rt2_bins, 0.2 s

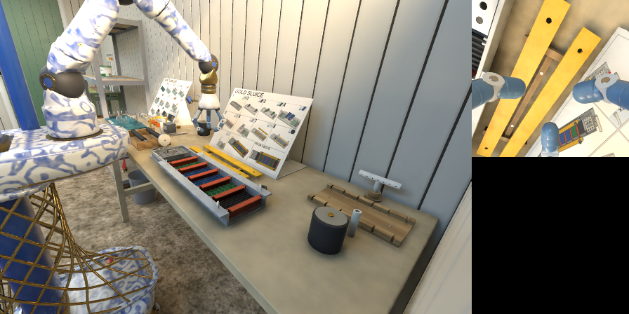R 493 -156 109, 0 0 -100, 100 -3 0, 48, tips 0 -34 137, 27 15 132, -27 15 133. Base. Camera 27 -889 348, 60 71 -38, 77 -63 4

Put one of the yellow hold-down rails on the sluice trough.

0 135 103 122 128 128 128 166 128 127 129 128 128 128 128 128 128 128 128 128
